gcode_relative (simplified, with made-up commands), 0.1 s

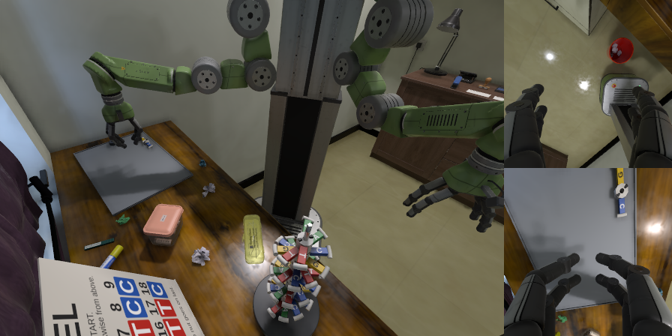R 264 -592 113, 0 1 -100, -77 64 1, 23, tips 19 -19 146, 18 19 146, -18 19 146, -18 -19 147. L 358 389 156, 0 0 -100, 0 -100 0, 126, tips 18 74 147, 18 -74 147, -18 -74 147, -18 74 147. Base. Camera 840 27 579, -76 -19 -63, -27 96 3

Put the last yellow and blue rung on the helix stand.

T1 G91 G1 X-20.4 Y-9.2 Z-8.9 A0.0 B-0.3 C1.6 S22.6
T2 G91 G1 X0.0 Y-0.3 Z0.1
